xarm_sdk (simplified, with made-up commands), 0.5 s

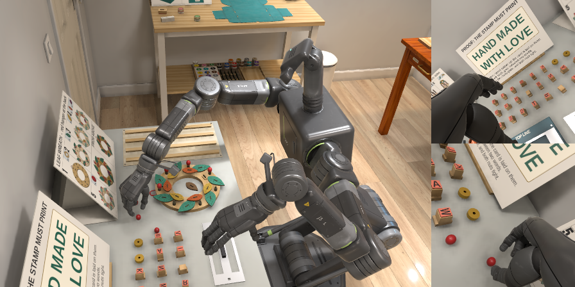R 650 125 865, 2 2 -100, 78 62 3, 15, tips 14 25 125, 15 67 125, 7 43 74, -10 40 66, -21 39 59. L 425 480 1109, 2 0 -100, -100 0 -2, 96, tips 15 12 123, 21 -106 124, 4 -106 125, -13 -107 122, -28 -104 102. Base. Camera 597 1098 1898, -16 -77 -62, -98 17 3
right.set_servo_cartesian([649.8, 125.2, 865.5, 178.5, 0.0, 128.6])
right.set_gripper_position(133)
right.move_thumb(14.4, 25.3, 124.7)
right.move_index(14.9, 67.4, 125.1)
right.move_middle(6.6, 43.2, 74.3)
right.move_ring(-9.5, 40.0, 65.8)
right.move_little(-21.4, 39.1, 59.1)
left.set_servo_cartesian([424.7, 479.7, 1108.7, -178.6, -0.1, -90.0])
left.set_gripper_position(850)
left.move_thumb(15.1, 12.0, 123.1)
left.move_index(21.1, -105.7, 124.2)
left.move_middle(4.0, -106.2, 125.3)
left.move_ring(-12.5, -106.9, 121.6)
left.move_little(-28.1, -104.4, 102.2)
base.move(0.0, 0.0, 0.0)

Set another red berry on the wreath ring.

right.set_servo_cartesian([649.6, 125.3, 845.4, 178.5, 0.1, 128.5])
right.move_thumb(14.6, 25.4, 124.7)
right.move_index(14.7, 67.6, 125.1)
right.move_middle(6.6, 43.2, 74.4)
right.move_little(-21.2, 39.1, 59.1)
left.set_servo_cartesian([424.5, 480.1, 1108.7, -178.6, -0.2, -90.0])
base.move(0.0, -0.2, 0.0)
